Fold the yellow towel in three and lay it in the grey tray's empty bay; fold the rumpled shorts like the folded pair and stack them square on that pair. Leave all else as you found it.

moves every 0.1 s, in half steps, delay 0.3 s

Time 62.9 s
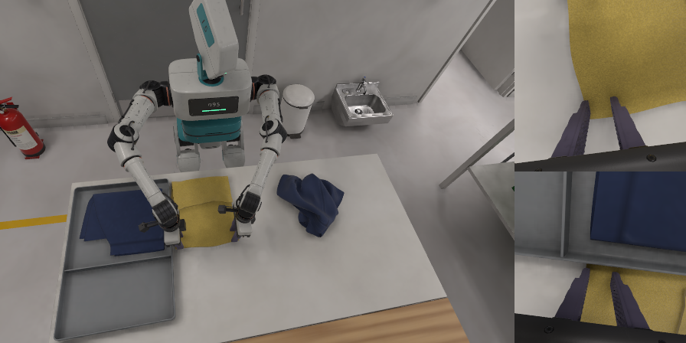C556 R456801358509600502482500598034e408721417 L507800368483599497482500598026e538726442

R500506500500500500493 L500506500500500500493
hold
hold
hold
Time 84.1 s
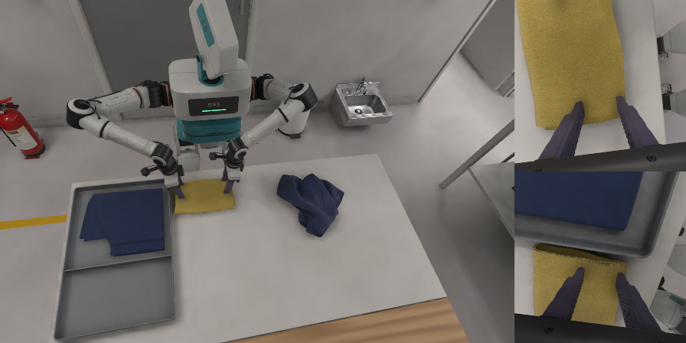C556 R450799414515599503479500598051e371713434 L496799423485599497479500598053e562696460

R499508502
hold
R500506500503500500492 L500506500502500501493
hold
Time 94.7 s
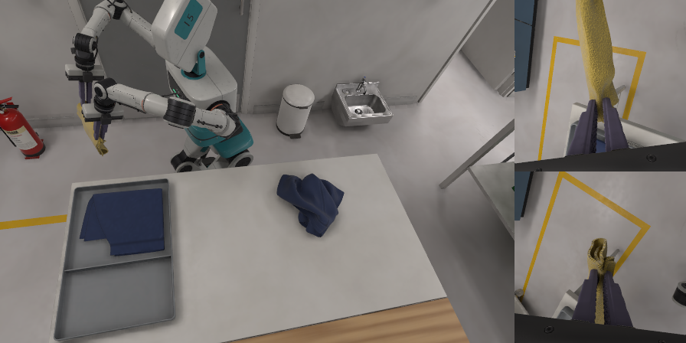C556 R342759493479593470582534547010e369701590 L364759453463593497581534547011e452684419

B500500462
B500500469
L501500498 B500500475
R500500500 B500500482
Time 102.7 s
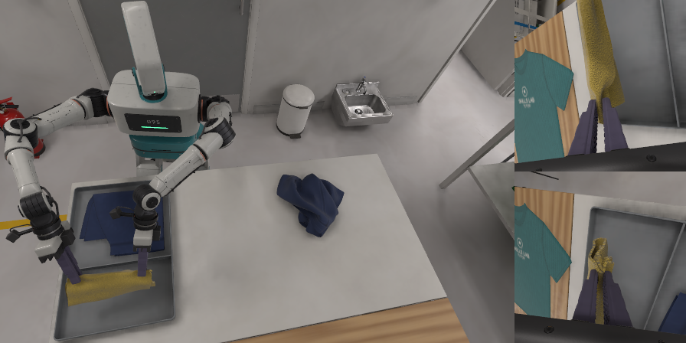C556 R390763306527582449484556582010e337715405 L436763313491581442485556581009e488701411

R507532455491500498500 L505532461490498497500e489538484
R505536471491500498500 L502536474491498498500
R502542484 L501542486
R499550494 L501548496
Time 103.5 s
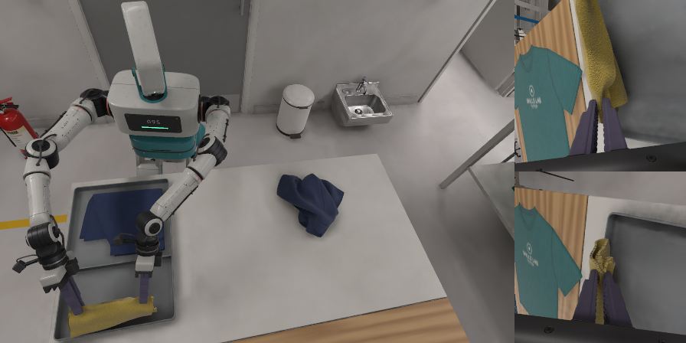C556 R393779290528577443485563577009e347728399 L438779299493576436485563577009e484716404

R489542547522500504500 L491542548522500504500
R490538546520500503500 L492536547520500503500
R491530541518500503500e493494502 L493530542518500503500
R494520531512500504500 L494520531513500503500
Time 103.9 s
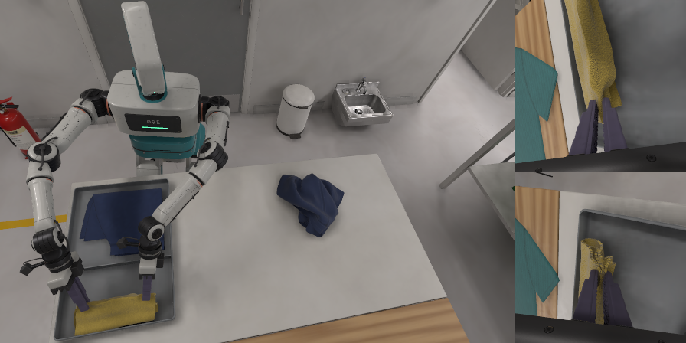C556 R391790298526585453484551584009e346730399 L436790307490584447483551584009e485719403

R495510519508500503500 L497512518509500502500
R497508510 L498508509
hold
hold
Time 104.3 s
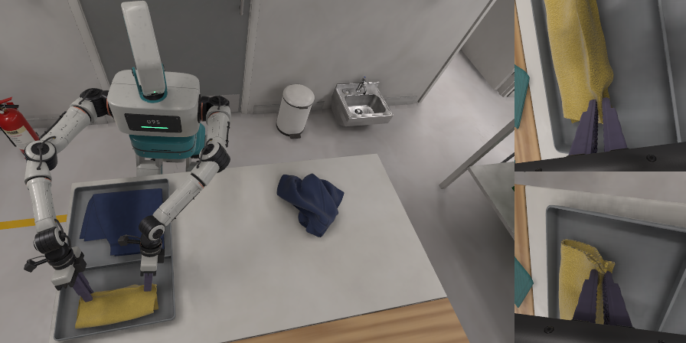C556 R389796305524589462483542589009e344729400 L435795314488589456483542589008e486720403

hold
R499502504503500500510 L499504504502500501510
R500502507503500500514 L498502509502500501515
R498500509 L500500510
R498500509502500501521 L498500509501500498522
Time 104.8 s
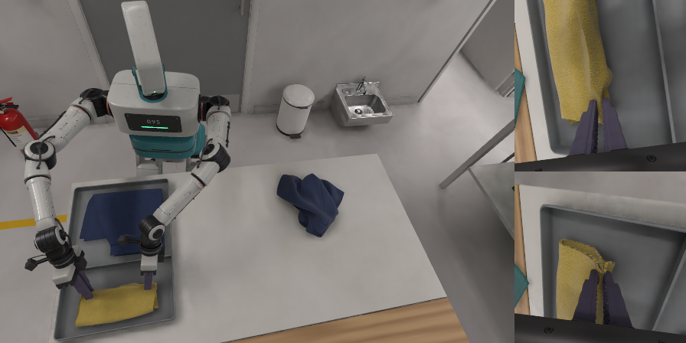C556 R389796306524590463483542589009e343729400 L435796315488589456483541589008e487720403

R498498509 L497498508
R498496509500500500507 L498496509500500500507
R500494507 L500494507
R500494507500500500507 L498496509502500501507
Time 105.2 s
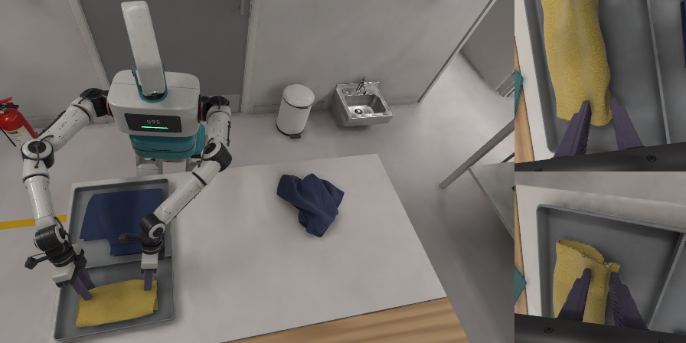C556 R389796308524590464483541590030e341728401 L434796317488589457483541590030e488718404

R498496509 L497496508
R497498508500500500506 L497496508500500500506
R498498509 L498498509
R500498507 L500498507
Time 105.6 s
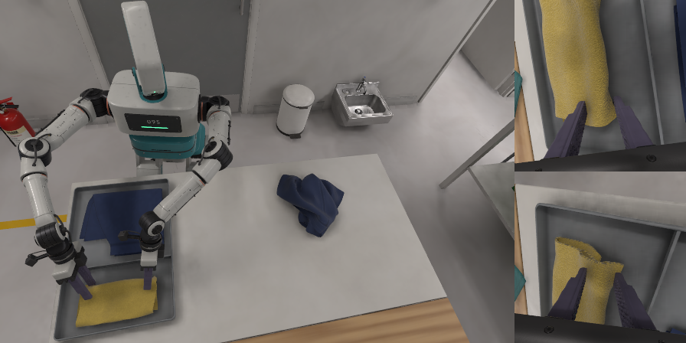C556 R389795310524590464483541590044e339727401 L434795319488590457483540590044e489717404

R499498504
R499498502500500500504 L499498502500500500504
R499490502 L499490502
R499480504 L499478504
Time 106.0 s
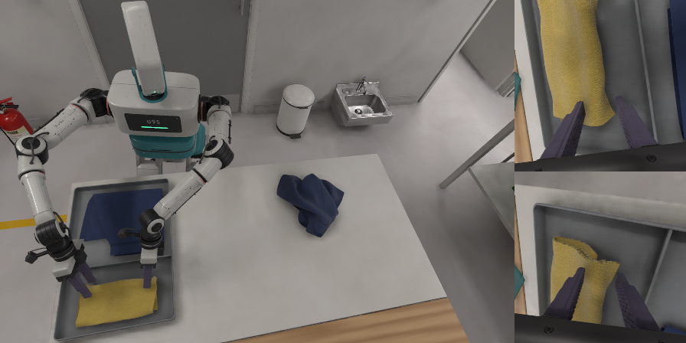C556 R388794311524590464483541590050e337726402 L434794320488589457483541590050e489716405

R498464509 L498464509
R499454512 L499456512
R497448513 L497450513
R497452513 L497452513
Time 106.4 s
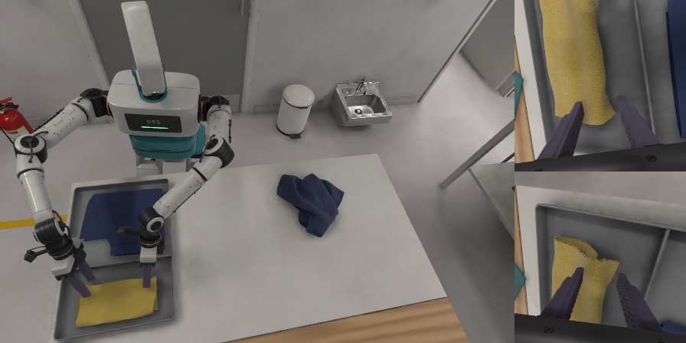C556 R388792312524590464483541590054e337725403 L434792321488589457483541590054e490714405

R498470509 L500470507e498478509
L500492503e496490505
hold
hold
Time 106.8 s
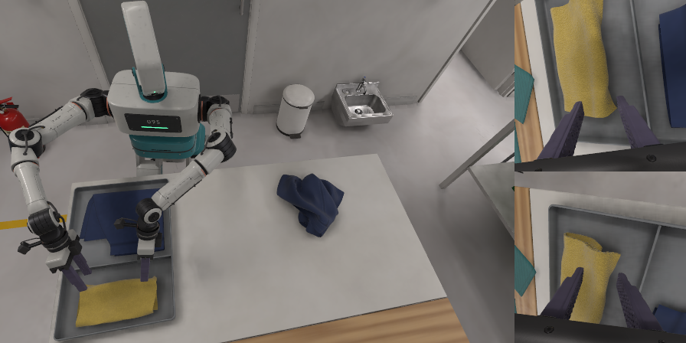C556 R387781315524590463483541590054e334719405 L433781324488589457482541590054e491707408

R504500495 L501498496500500500497
R504500491502500501493 L500500490500500500493
R507502485503498500500 L501502483502500501500
R509504479503498500487 L500504477503500502487
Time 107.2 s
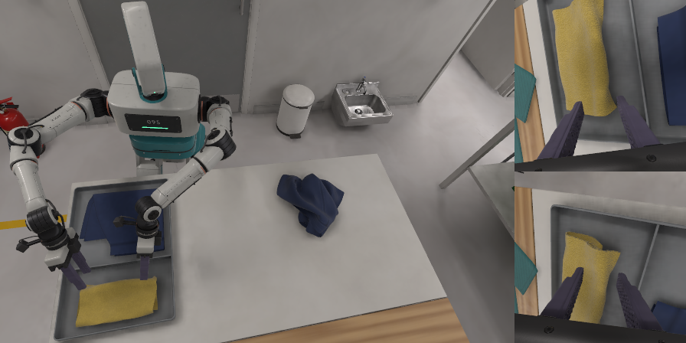C556 R387780315524590464483541590054e335719405 L433781324488589457483541590054e490708408

R511506476503500500500 L499504474
R511506473503500500481 L501508473503502502494
R509508474503500500500 L502508474
R510512480504500498494 L500512477503500502494
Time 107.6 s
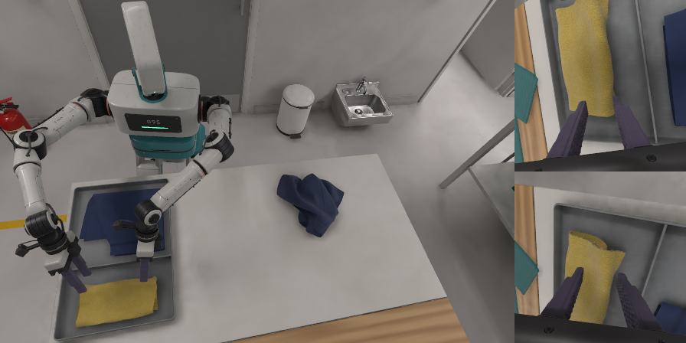C556 R389781311524591466482539590048e342722402 L433781320487590458482539590041e488712406

R508512483503500500500 L499512484
R505512486503498500494 L500512487502500501493
R506514492503498500500 L499514492503500502500
R504516495503500500500 L499514494503500502500
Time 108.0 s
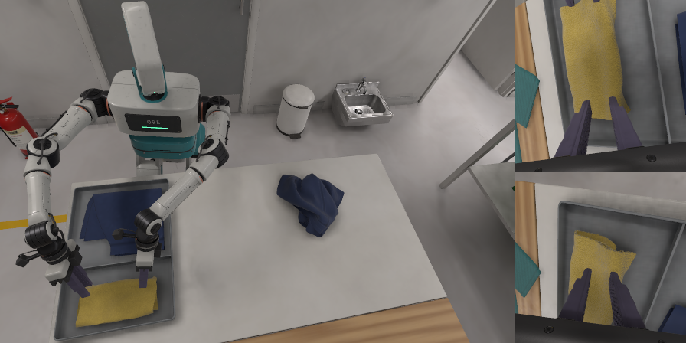C556 R391783306525592468482536591029e352726399 L433783314485591461482536591029e484717404

R501518498503500500500 L498518499
R499520502 L500518500
R500520503 L500522503
R498522506 L500524507
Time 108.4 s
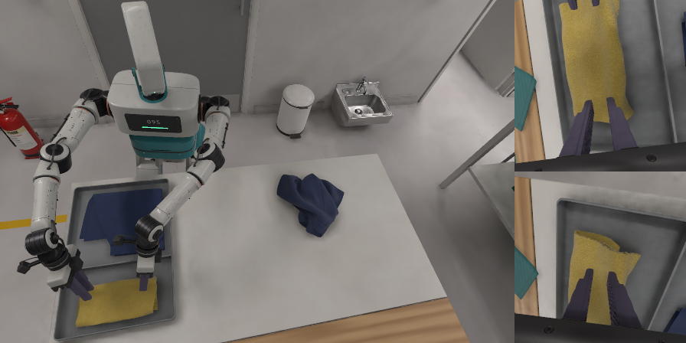C556 R392786305526592471482534592023e359729397 L433786313484591463482534592022e482721403

R497524508 L497524510
R497524510 L497522510
R497520513 L499518512
R497518518 L498516516
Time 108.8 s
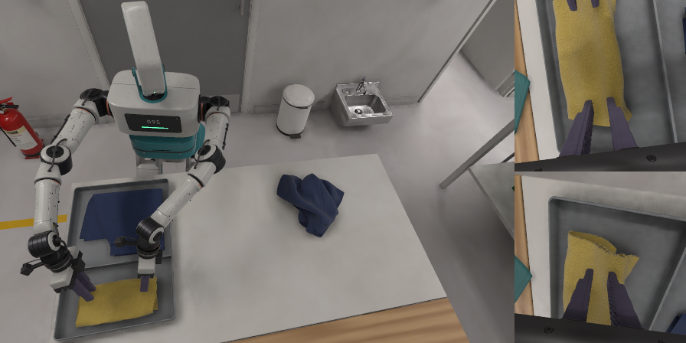C556 R392791306526592471482534592023e354730398 L433791314484591463482535592022e484722403

R495510516 L498510516
R496506515500500500497 L496508515
R497502510 L497504510
R498502509 L497502508
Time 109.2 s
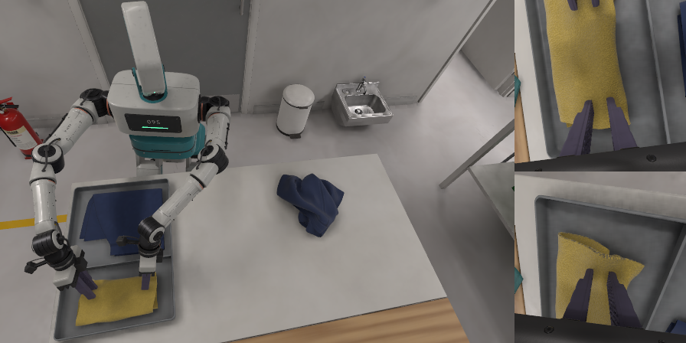C556 R391795309526592471482534592023e347730399 L432795317484591462482535592022e486721403

R499502504500500500496
R500502500500500500509
hold
hold
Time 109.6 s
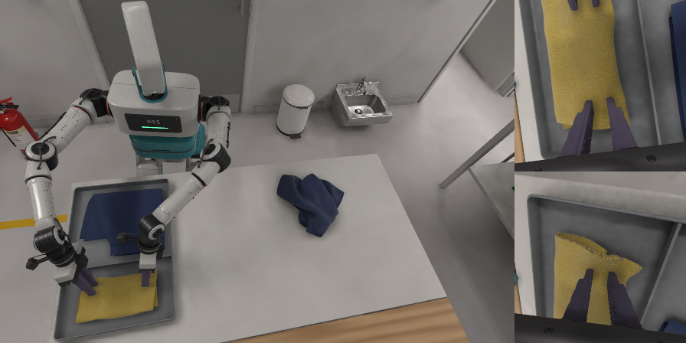C556 R391796311526592471482534592019e344729400 L432795319484591462482535592022e487720403

R500500500
hold
hold
hold
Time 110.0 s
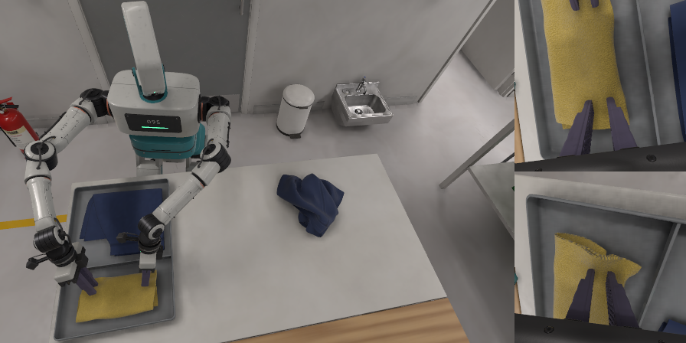C556 R391796311526592471482534592022e344729400 L432795319484591462482535592022e487720403

R500492503 L502492501502502501500
R500482503501500498506 L500482503502502501506
R498464506 L502464507
R496450512500500500516 L500450513500500500516
R491440518e480460513 L501440518
R487438523500500500525e476460515 L503440525500500500509
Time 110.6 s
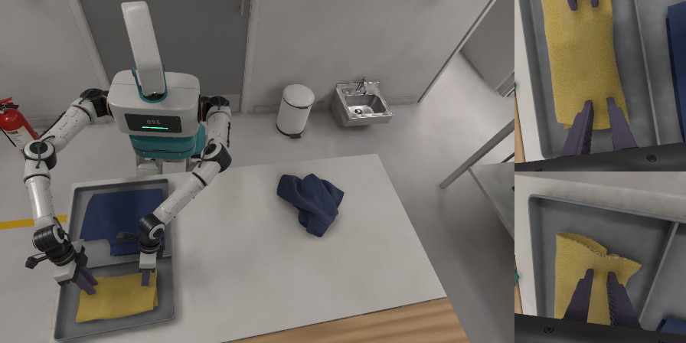C556 R391793311526592471482534592022e343727400 L432793320483591463483534592022e488718404

R485442526e472466517 L503442530
R485450529500500500503e471468518 L501448531502500501503
R489464524 L501464526
R492478514 L502478517500500500500
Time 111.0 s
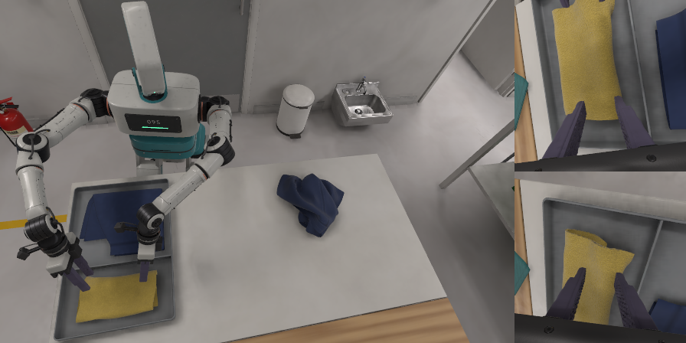C556 R389780315526592471482534592047e338719404 L432780324483591463483534592047e492709407

R495492506503500500500 L501492508
hold
hold
hold
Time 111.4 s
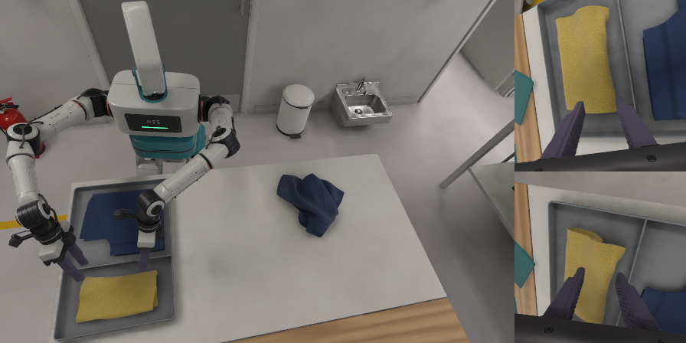C556 R386773320526592471482534592050e334716406 L432773329483591463483534592050e495705409

hold
R500496510499502502500 L502496507501500498500
R499490522 L507490518
R494480541500504503500 L515480534501502496500e515468519
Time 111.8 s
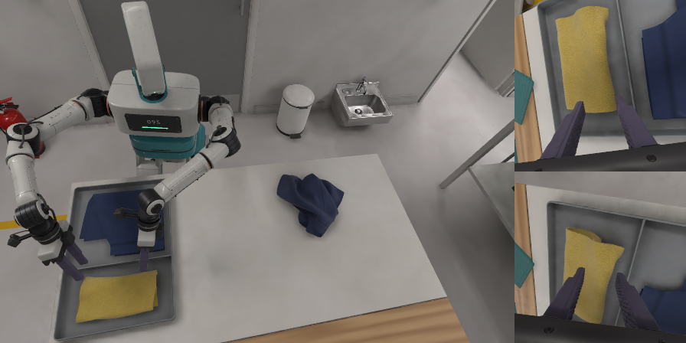C556 R386773320526592472482534592050e335716406 L432773329483591463483534592050e495705409

R492474560502508504504 L521474549502502491504e521460526
R492466577501508506500 L524466561503504490500e524458531
R489462587501508506506 L526462568503504490506e529458535
R489462590504510505500 L529462570504504488500
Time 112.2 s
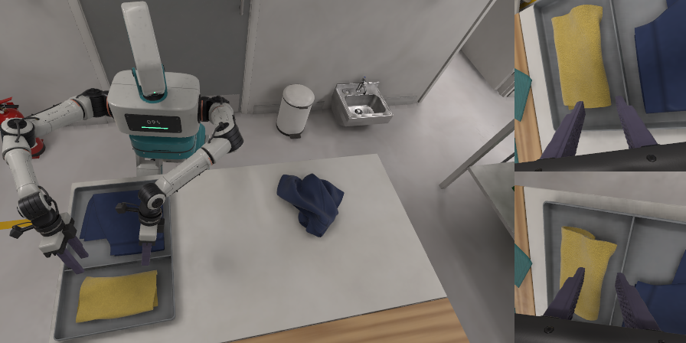C556 R385769328523593470485533593050e328711411 L435769336486592464485534593050e498700413

R489462590504510505500 L529462570504504488500
R491462591502510507500 L531462571504504488500
R489462590502510507503 L528462572504504488503
R491464581504510505500e478474541 L524464564504502488500
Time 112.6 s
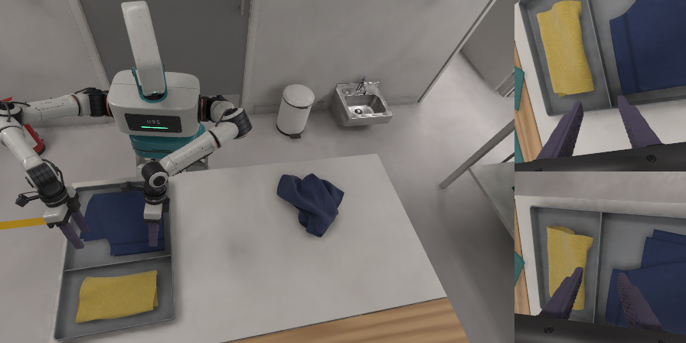C556 R383761347517594469490533594056e319704421 L441761351492594466490533594056e504691421

R492470570502508504500e485478536 L522470554504502491500
R495480549503506502500e492486524 L517480538503502492500
R497488530503502502500 L510488523
R497494513 L503494510
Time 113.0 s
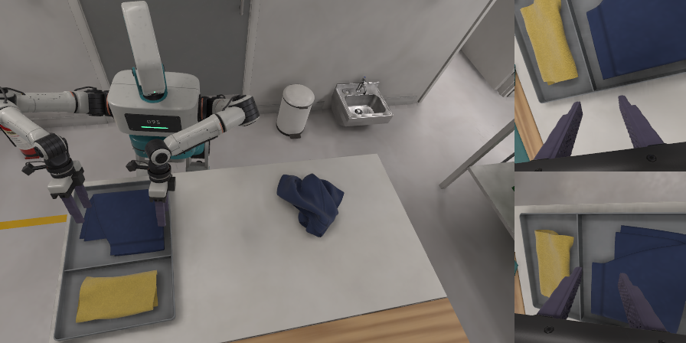C556 R381754365511594468496532595059e313699430 L447753365499595468495532595059e509685429

L500498503501500498500
hold
hold
R501506488 L496506492
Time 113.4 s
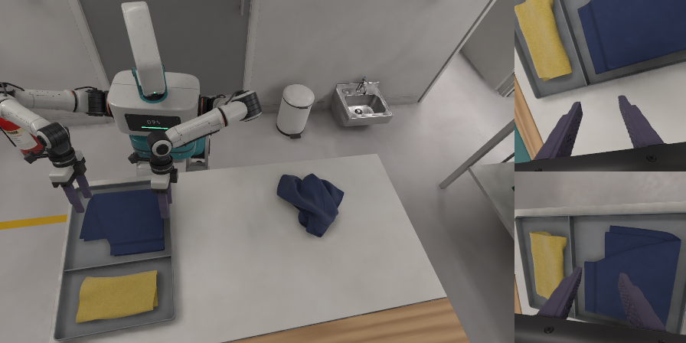C556 R380752369510595469496531595059e312698432 L448752368501595469496531595059e510684431

R501512476498498499494 L492512484498500503494
R501524456495496496500 L484524468496498505500e488506486
R503532440494494495487 L477534455495498506487
R505540424494494495500 L472542441492498507500
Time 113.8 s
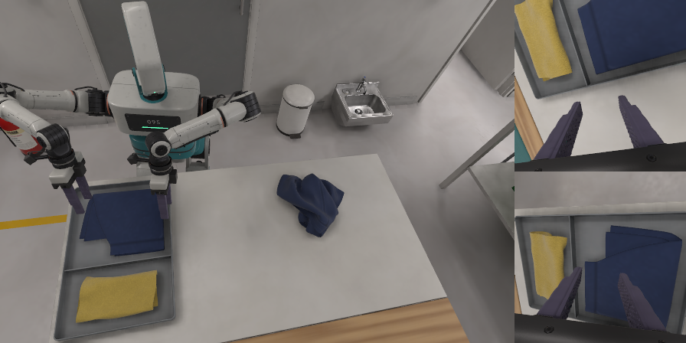C556 R380753367510595469496531595059e313699431 L447753367501595468496532595059e509684430

R510546414494492495493 L471548433491498508493
R511550413492490494500 L473550429490498510500
R512550411492490494494e523528463 L475550428490498510494
R514550413492492494500 L476550426490498510500
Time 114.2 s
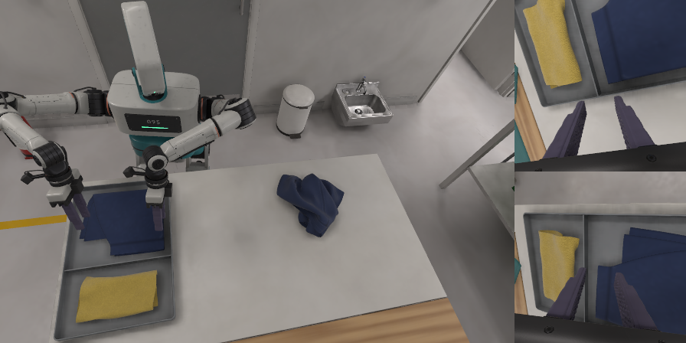C556 R382761351515593466492535593039e316704424 L442762355496593464493536593039e504689423

R517550412489492494493 L479550426490498510493
R517552415489492494500 L481552425490496510500e474538468
R517550415492492494494 L485552423490496510494
R520550415492492494500 L485552423491498508500
